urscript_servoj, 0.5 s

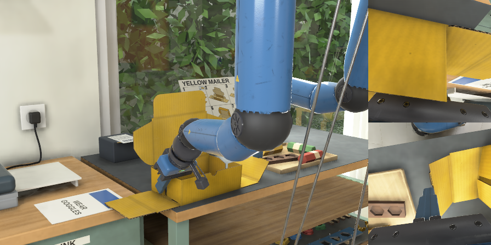R joints 5 4 92 2 -96 -2, 462 -240 926, 1 4 -100, 5 100 4, 0. L joints -20 -8 89 -16 -44 25, 499 105 889, 64 -3 -77, 5 100 0, 6. Torso joints 845. Base. Camera -390 766 1283, 76 -63 -19, -64 -77 -1
servoj([0.0862, 0.0753, 1.6075, 0.0427, -1.6816, -0.0317]) # right
rq_move(255) # right
servoj([-0.3541, -0.1353, 1.5551, -0.2783, -0.7700, 0.4448]) # left
rq_move(238) # left
set_torso([0.845])
set_base([0.000, 0.000, 0.0000])

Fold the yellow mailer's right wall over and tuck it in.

servoj([0.1410, 0.0874, 1.4930, 0.0131, -1.5813, -0.0948]) # right
servoj([-0.3611, -0.1311, 1.5332, -0.3072, -0.7539, 0.4769]) # left
rq_move(255) # left
